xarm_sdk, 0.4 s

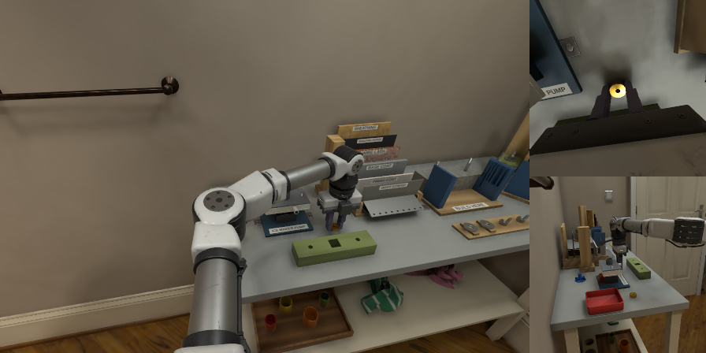R 643 -475 818, -1 -1 -100, -26 -97 1, 26. Camera 250 -40 1341, 75 -38 -54, -45 -89 0
arm.set_servo_cartesian([642.5, -475.2, 817.6, 179.5, 0.3, -15.1])
arm.set_gripper_position(199)

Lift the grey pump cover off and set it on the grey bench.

arm.set_servo_cartesian([642.3, -475.2, 822.6, 179.4, -0.4, -15.1])
arm.set_gripper_position(330)
